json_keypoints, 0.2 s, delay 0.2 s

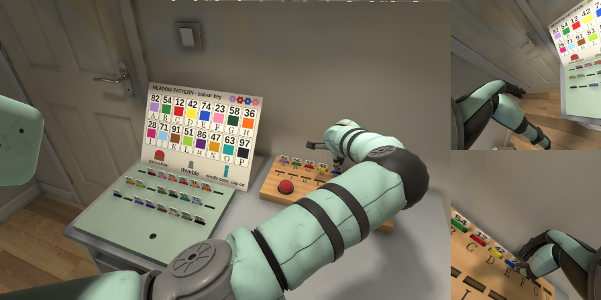R 528 -678 75, 6 -6 -100, 73 -68 8, 14, tips 13 26 104, 20 52 106, 5 52 105. L 447 123 344, 0 1 -100, -98 -19 0, 81, tips 13 10 103, 18 -89 104, 3 -90 105. Base. Camera -72 -242 639, 80 -12 -59, -18 -98 -5
{"right": {"points": [521.3, -670.8, 195.1, 516.0, -666.2, 74.1, 540.7, -689.2, 76.9], "thumb": [12.7, 25.7, 104.4], "index": [19.5, 52.1, 105.6], "middle": [5.1, 52.2, 104.9]}, "left": {"points": [447.0, 122.0, 464.2, 397.6, 113.3, 344.1, 496.4, 132.0, 344.2], "thumb": [12.7, 10.3, 103.3], "index": [17.8, -89.0, 104.3], "middle": [3.4, -89.5, 105.3]}, "base": [0.0, 0.0, 0.000]}

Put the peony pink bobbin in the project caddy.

{"right": {"points": [488.8, -597.3, 207.1, 482.7, -591.9, 86.2, 507.9, -614.6, 88.7], "thumb": [13.1, 26.2, 104.5], "index": [19.4, 52.6, 105.0], "middle": [5.1, 52.7, 105.0]}, "left": {"points": [446.2, 122.3, 464.5, 396.8, 113.5, 344.4, 495.7, 132.2, 344.5]}}
